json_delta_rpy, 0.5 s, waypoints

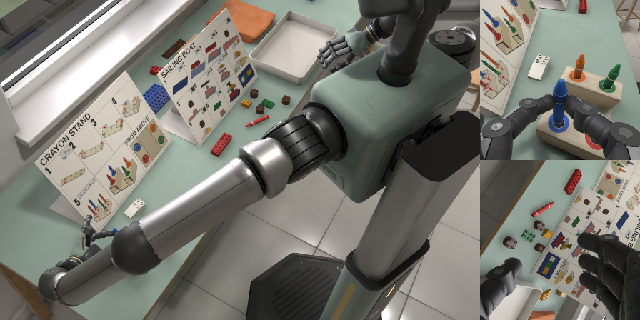R 458 -301 263, 34 69 -64, 14 64 75, 56, tips 0 -48 145, 23 26 146, 0 26 147, -23 27 147. L 377 554 124, 42 -77 -48, -88 -47 -2, 6, tips 0 12 145, 23 -84 142, 0 -12 147, -23 -85 141. Base. Camera -328 697 1336, 47 -39 -79, -60 -80 3

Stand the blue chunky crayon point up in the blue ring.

{"right": {"position": {"x": -0.1, "y": -0.1, "z": 0.0}, "grip": 0.44, "index": {"index_x": 0.0, "index_y": 0.1, "index_z": -0.5}, "middle": {"middle_x": 0.0, "middle_y": 0.4, "middle_z": 0.2}, "ring": {"ring_x": 0.0, "ring_y": -0.3, "ring_z": 0.2}}, "left": {"position": {"x": -0.5, "y": -0.6, "z": -9.8}, "grip": 0.00, "thumb": {"thumb_x": 0.0, "thumb_y": -5.4, "thumb_z": -2.0}, "index": {"index_x": 0.0, "index_y": 0.1, "index_z": 0.1}, "middle": {"middle_x": 0.0, "middle_y": 8.6, "middle_z": -2.9}, "ring": {"ring_x": 0.0, "ring_y": -0.1, "ring_z": -0.1}}}
